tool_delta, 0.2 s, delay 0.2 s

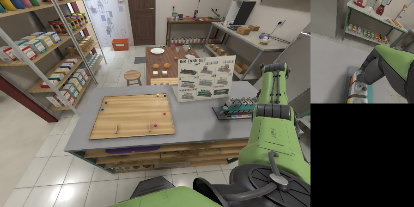R 665 456 463, 1 98 17, 98 3 -21, 4, tips 15 33 124, 16 59 125, 7 45 63, -10 43 56. Base. Camera 584, 0 75 66, 100 0 0

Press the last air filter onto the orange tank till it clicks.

R499500503500500500496t501511497i501489497m500500500r500500500 B500500500
